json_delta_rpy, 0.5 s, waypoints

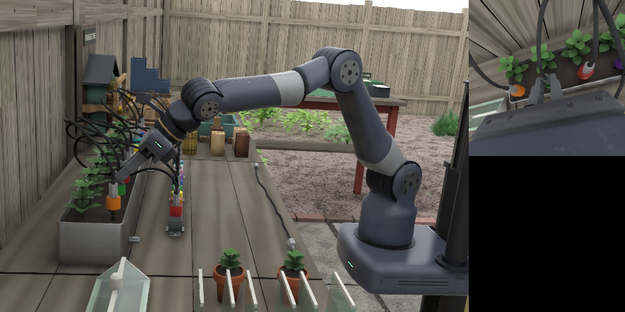R 737 227 144, 69 0 -73, -1 -100 -2, 15. Base. Camera 626 1259 472, -11 -96 -26, -99 9 7

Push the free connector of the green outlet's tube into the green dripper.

{"arm": {"position": {"x": 0.0, "y": -0.8, "z": 0.6}, "rotation": {"roll": -0.2, "pitch": -0.9, "yaw": 0.0}, "grip": 0.27}, "base": {"forward": -0.1, "left": -0.2, "turn_left": 0.0}}
